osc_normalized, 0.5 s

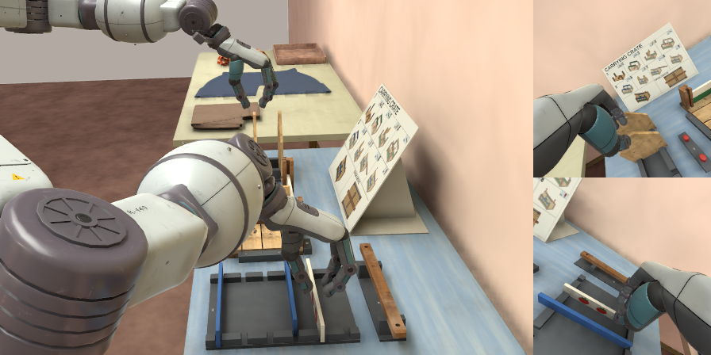R 683 -244 74, 4 -1 -100, 96 -26 4, 14, tips 22 41 153, 30 75 155, 6 75 154. L 774 412 208, 6 -1 -100, -96 26 -6, 22, tips 22 -37 153, 29 -79 155, 5 -79 154. Base. Camera 353 -1053 623, 27 88 -38, 95 -30 -3

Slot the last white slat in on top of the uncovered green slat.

[0.008, 0.000, -0.075, -0.010, -0.017, 0.014, 0.78, 0.000, 0.000, 0.000, 0.000, 0.000, 0.000, 0.000, 0.000, 0.000, 0.000, 0.000, 0.000, 0.000, 0.000, 0.000, 0.63, 0.000, 0.000, 0.000, 0.000, 0.000, 0.000, 0.000, 0.000, 0.000, 0.000, 0.000, 0.000]
